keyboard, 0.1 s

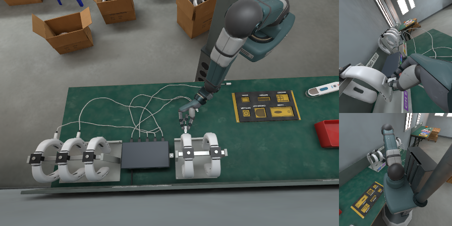R 50 810 212, -8 34 -94, -98 14 13, 2, tips 12 34 125, 16 56 126, 7 45 63. Base. Camera 989, -3 94 33, 100 3 0

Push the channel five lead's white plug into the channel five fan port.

> a1 s1 x2
